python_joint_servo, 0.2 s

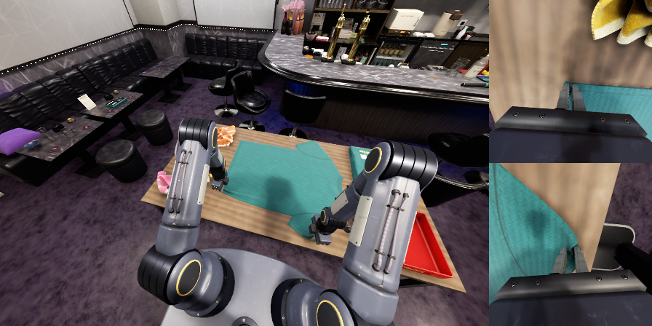R joints -6 55 -24 122 -13 3 85, 350 -238 14, 0 0 -100, -98 -19 0, 14. L joints -5 62 -27 93 8 25 74, 487 265 14, 0 0 -100, 100 -2 0, 5. Torso joints 588. Base. Camera 47 19 818, 63 16 -76, 25 -97 0
right.servo_j([-0.107, 0.967, -0.413, 2.128, -0.232, 0.045, 1.487])
right.gripper.move(0.014)
left.servo_j([-0.095, 1.075, -0.470, 1.627, 0.142, 0.442, 1.293])
left.gripper.move(0.005)
torso.move(0.588)
base.move(0.000, 0.000, 0.000)

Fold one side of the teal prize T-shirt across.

right.servo_j([-0.102, 0.971, -0.409, 2.117, -0.232, 0.047, 1.486])
right.gripper.move(0.008)
left.servo_j([-0.094, 1.083, -0.469, 1.611, 0.143, 0.450, 1.295])
left.gripper.move(0.007)
